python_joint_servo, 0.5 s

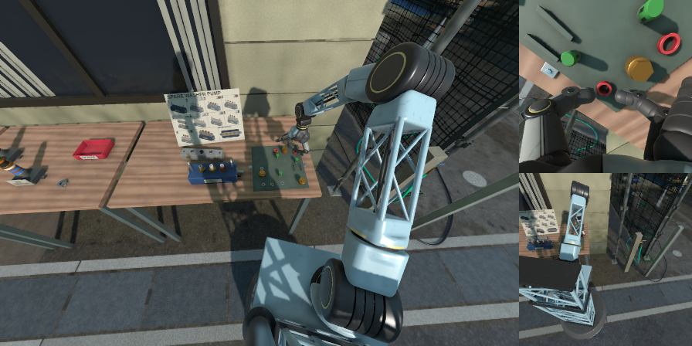R joints 3 48 24 94 -25 44 -24, 757 173 848, 0 1 -100, 55 84 0, 30, tips 0 -28 158, 30 124 157, 0 25 160, -30 124 157. Torso joints 485. Base. Camera 10 220 1626, 56 13 -82, 23 -97 0
arm.servo_j([0.051, 0.835, 0.419, 1.642, -0.440, 0.763, -0.423])
arm.gripper.move(0.030)
arm.move_thumb(0.000, -0.028, 0.158)
arm.move_index(0.030, 0.124, 0.157)
arm.move_middle(0.000, 0.025, 0.160)
arm.move_ring(-0.030, 0.124, 0.157)
torso.move(0.485)
base.move(0.000, 0.000, 0.000)

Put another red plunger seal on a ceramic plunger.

arm.servo_j([0.047, 0.850, 0.411, 1.643, -0.446, 0.744, -0.419])
arm.gripper.move(0.019)
arm.move_thumb(0.000, -0.023, 0.158)
arm.move_index(0.030, 0.124, 0.158)
arm.move_middle(0.000, 0.019, 0.160)
arm.move_ring(-0.030, 0.124, 0.158)
